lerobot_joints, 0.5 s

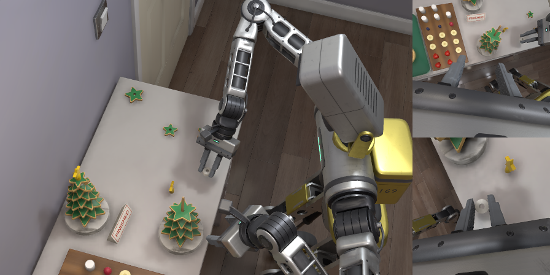R joints 104 46 -117 128 -110 39 31, 389 -56 78, 28 50 -82, 87 -50 -1, 24. L joints 150 75 -108 115 -60 84 4, 375 258 359, 43 -38 -82, -66 -75 0, 55. Torso joints 405. Base. Camera 483 806 1564, -5 -55 -84, -100 0 6
{"right_j1.pos": 104.3, "right_j2.pos": 46.1, "right_j3.pos": -117.1, "right_j4.pos": 128.2, "right_j5.pos": -110.4, "right_j6.pos": 38.8, "right_j7.pos": 31.1, "right_grip.pos": 22, "left_j1.pos": 150.5, "left_j2.pos": 74.7, "left_j3.pos": -108.3, "left_j4.pos": 114.8, "left_j5.pos": -59.7, "left_j6.pos": 84.0, "left_j7.pos": 4.5, "left_grip.pos": 50, "t1.pos": 404.8, "forward.pos": 0.0, "left.pos": 0.0, "turn_left.pos": 0.0}

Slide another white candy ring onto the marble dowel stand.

{"right_j1.pos": 113.1, "right_j2.pos": 33.4, "right_j3.pos": -106.5, "right_j4.pos": 118.1, "right_j5.pos": -90.0, "right_j6.pos": 46.3, "right_j7.pos": 27.8, "right_grip.pos": 21, "left_j1.pos": 150.4, "left_j2.pos": 74.8, "left_j3.pos": -108.3, "left_j4.pos": 114.9, "left_j5.pos": -59.8, "left_j6.pos": 83.9, "left_j7.pos": 4.5, "left_grip.pos": 50, "t1.pos": 405.4, "forward.pos": -0.1, "left.pos": 0.0, "turn_left.pos": 0.0}
